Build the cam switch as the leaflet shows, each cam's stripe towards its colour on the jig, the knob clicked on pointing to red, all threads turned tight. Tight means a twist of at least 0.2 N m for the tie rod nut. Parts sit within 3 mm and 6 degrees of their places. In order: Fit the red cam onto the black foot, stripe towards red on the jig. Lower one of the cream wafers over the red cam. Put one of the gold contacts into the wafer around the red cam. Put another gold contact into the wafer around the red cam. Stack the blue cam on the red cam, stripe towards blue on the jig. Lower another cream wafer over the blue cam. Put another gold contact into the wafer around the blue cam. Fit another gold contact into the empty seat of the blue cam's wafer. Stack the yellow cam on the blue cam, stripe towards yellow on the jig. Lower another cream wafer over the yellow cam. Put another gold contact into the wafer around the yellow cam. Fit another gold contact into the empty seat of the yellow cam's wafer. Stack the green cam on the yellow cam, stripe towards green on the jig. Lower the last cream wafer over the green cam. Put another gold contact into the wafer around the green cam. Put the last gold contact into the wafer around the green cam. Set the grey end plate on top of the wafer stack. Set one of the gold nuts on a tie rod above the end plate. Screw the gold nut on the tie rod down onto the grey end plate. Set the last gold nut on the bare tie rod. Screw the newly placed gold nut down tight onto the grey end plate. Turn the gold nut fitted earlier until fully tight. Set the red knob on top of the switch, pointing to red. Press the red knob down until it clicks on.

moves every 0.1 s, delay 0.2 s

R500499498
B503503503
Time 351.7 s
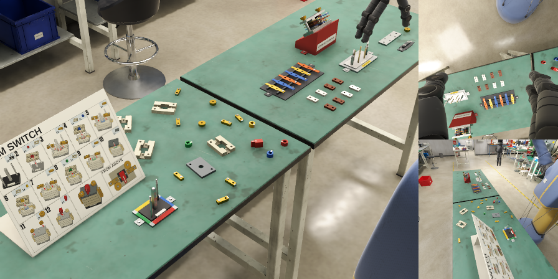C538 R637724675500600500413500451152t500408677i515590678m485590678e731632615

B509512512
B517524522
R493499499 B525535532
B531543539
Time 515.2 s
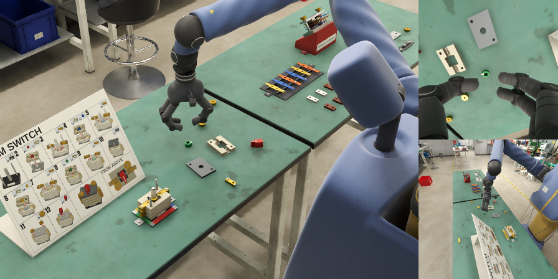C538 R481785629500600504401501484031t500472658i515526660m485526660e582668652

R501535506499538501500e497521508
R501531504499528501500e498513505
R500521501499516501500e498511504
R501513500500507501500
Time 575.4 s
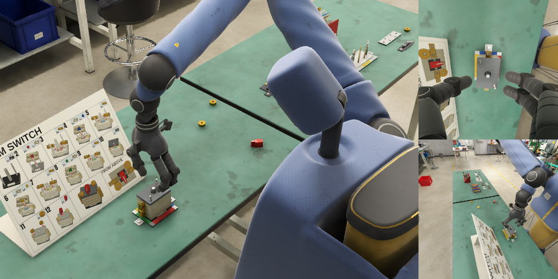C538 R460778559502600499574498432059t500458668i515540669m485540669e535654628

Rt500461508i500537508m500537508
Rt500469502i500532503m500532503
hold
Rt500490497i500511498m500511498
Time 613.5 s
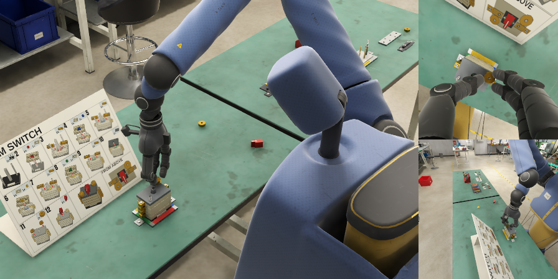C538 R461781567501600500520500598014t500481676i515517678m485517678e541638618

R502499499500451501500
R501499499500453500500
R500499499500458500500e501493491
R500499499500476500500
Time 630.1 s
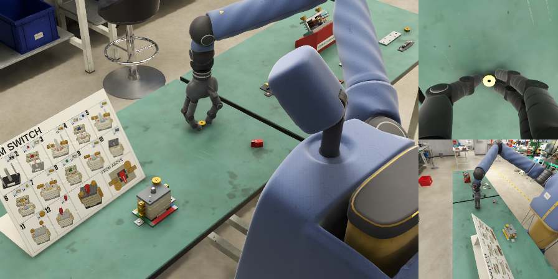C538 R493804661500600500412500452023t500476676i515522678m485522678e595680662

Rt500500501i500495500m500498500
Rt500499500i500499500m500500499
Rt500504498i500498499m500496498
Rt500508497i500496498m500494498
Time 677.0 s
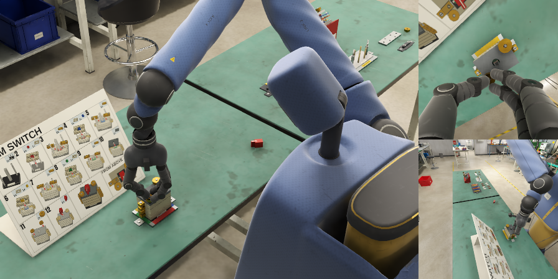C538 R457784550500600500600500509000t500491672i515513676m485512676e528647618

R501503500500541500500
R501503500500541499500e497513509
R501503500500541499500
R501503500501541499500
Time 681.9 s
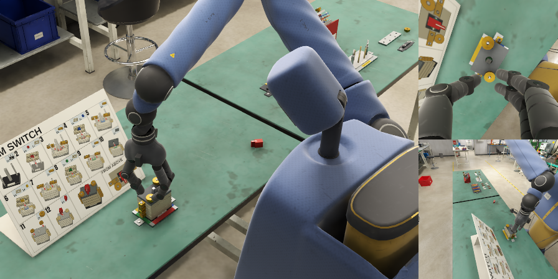C538 R457781550501600500598499479027t500475677i515524678m485524678e529648619

R500505498500479500500
R500508499
R500509499
R500506499
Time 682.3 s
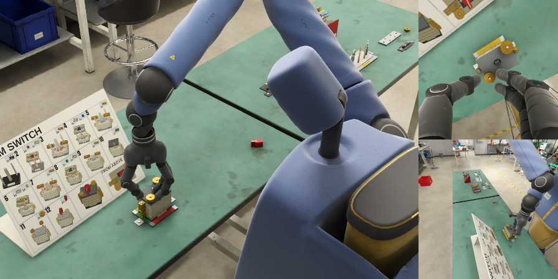C538 R457782550500600500597500523027t500475677i515524678m485524678e529645617

hold
R500500498
hold
hold
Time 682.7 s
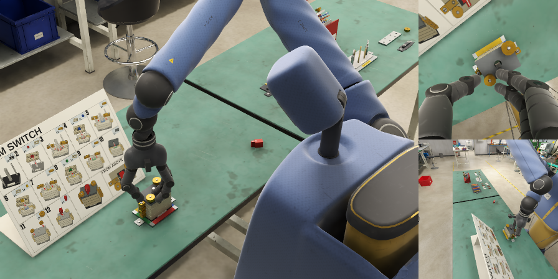C538 R457785550500600500597500523027t500475677i515524678m485524678e528647617

Rt500505500i500495500m500495500
hold
Rt500505500m500495500
Rt500505500i500495500m500495500
Rt500505500i500495500m500500499
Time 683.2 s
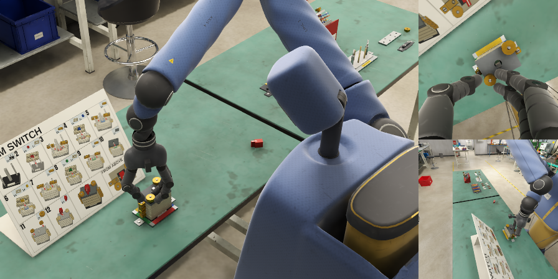C538 R457785550500600500597500523020t500478677i515521678m485521678e527647617

Rt500504499i500498499m500497499
Rt500517493i500488495m500486495
Rt500526487i500480491m500478491
hold
Ri500481492m500479491
Rt500524488m500479492
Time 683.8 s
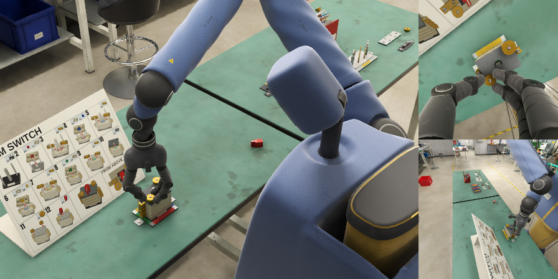C538 R457785550500600500597500523012t500483676i515517677m485518678e527647617

Rt500527486i500479491m500476490
Rt500524488i500482493m500479492
R500499499501505500500t500529484i500478490m500475489e501499500
R500499499501517500500t500532482i500475489m500473488
R501499499500529500500t500534481i500474488m500471487
R501500500500536500500t500531482m500473487e499510508
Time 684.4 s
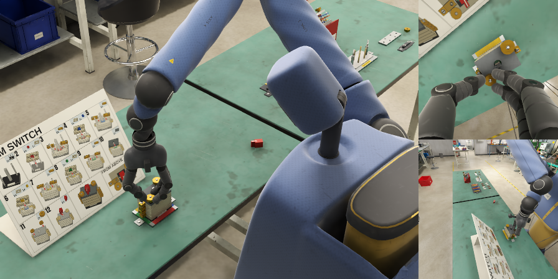C538 R457785550500600500599500516010t500484676i515516677m485517678e527647617

R500503500500537499500t500525485
R500503500500535499500
R500503500500529499500e497509506
R500503499500516500500
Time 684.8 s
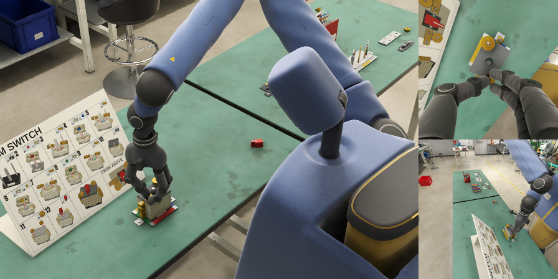C538 R457784551500600500594500466000t500491672i515512676m485513677e528650620

hold
hold
hold
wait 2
R500503499501512499500
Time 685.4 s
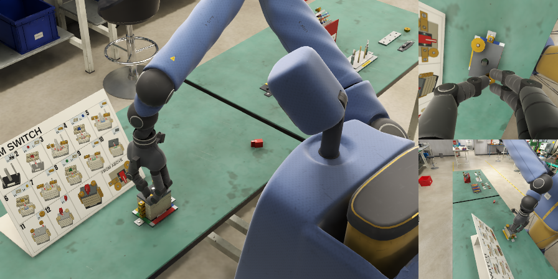C538 R457784551500600500585500448000t500492672i515512676m485514677e528651621

R500503499501524499500
R500503499500530499500
R500503499500533499500e498510507
R500503499500532500500
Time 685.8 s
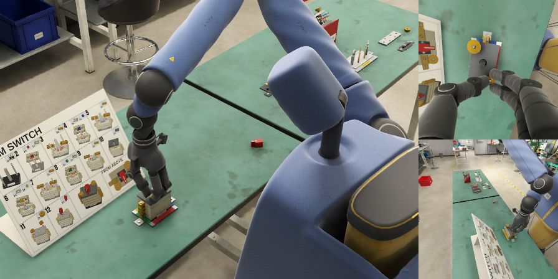C538 R457784551500600501576500435000t500492672i515512676m485514677e527652621

R501503499500528500500
R500503499500517500500
R500504499500507499500
hold
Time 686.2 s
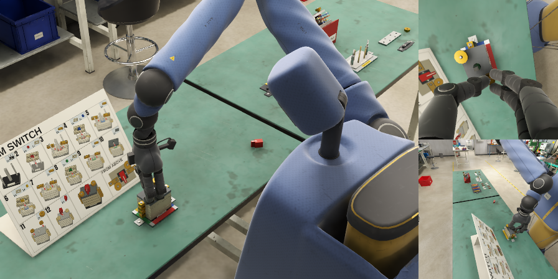C538 R458784551500600500541500409000t500492672i515512676m485514677e527655624

hold
hold
hold
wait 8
R500503499t500524486
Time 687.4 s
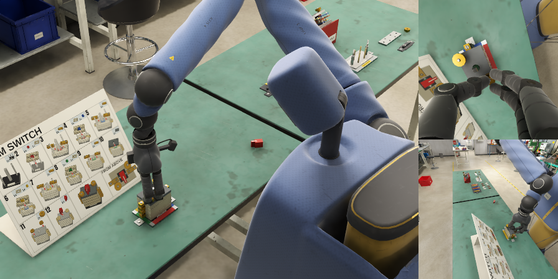C538 R458784551501600500535500406000t500492672i515512676m485514677e527656624

R500500499t500520489i500482491m500479490
R500496499t500505497i500495496m500492496
R500493499t500489503i500508501m500506500
R500491499t500484504i500512502m500510501
R500490499t500483504i500514503m500512502e504493499
R500491499t500491502i500507501m500507501
R500489499500495500500
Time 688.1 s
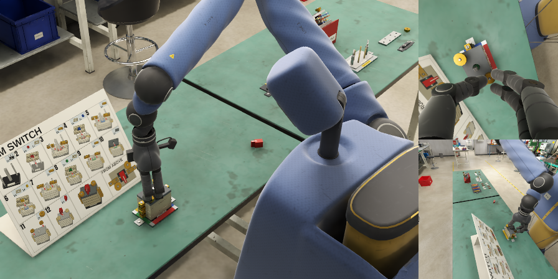C538 R458782551501600500535499406011t500484674i515517677m485517677e528655624

R500488499500489500500
R500490500500480500500
R500493501500470500500e506491496
R501497503500462500500e506490495
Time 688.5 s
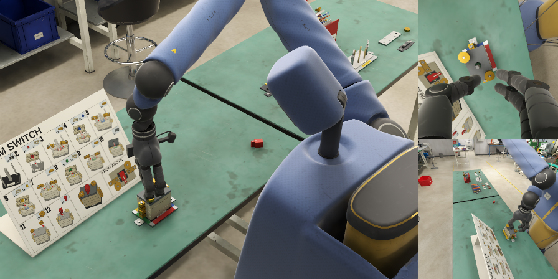C538 R458777551501600500542499409027t500475676i515524678m485524678e530651623

R501499503500459500500m500499500
R501499504500458500500
R501499506500458500500e507492497
R502499507500458501500e509490497
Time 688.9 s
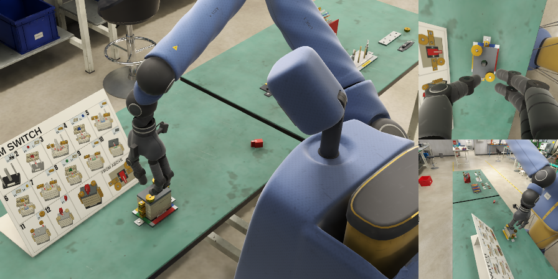C538 R458776553501600500582499443027t500475676i515524678m485524678e532647621

R502499507500458501500e509491498
R502499509500458500500e508493499
R502499510500459500500e509493499
R502499510500459501500
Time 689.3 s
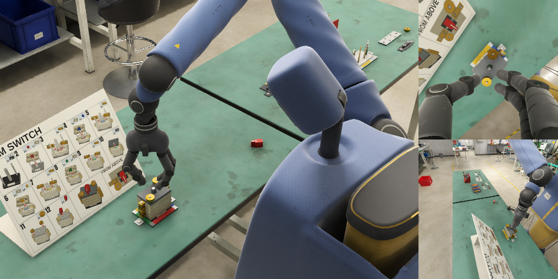C538 R459776556501600500600499502026t500475676i515524678m485523678e536643619

R503499510500459501500
R503499509500458500500e508493498
R502499508501458500500e507491495
R502499507501458500500e506492496
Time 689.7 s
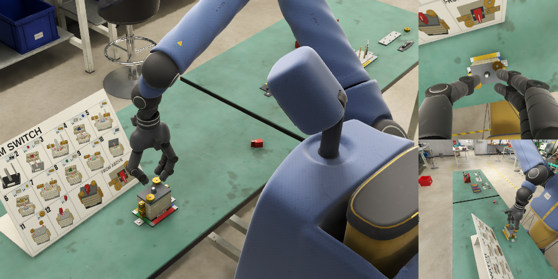C538 R460776561500600500580500559026t500475676i515524678m485523678e540640619

R502499506500458500500e507493497
R502499505500458500500e506493497
R501500504500458500500e504494496
R501504503500461500500e501496496
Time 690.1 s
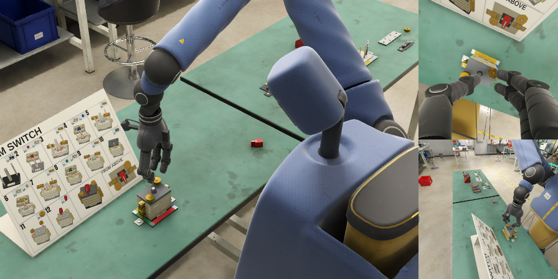C538 R461776565500600501530499595026t500475676i515524678m485523678e543636616

R500507501500466500500e498499498
R500509501500475500500e496502500
R500509500500484500500e496504502
R501509499500493500500e495506503
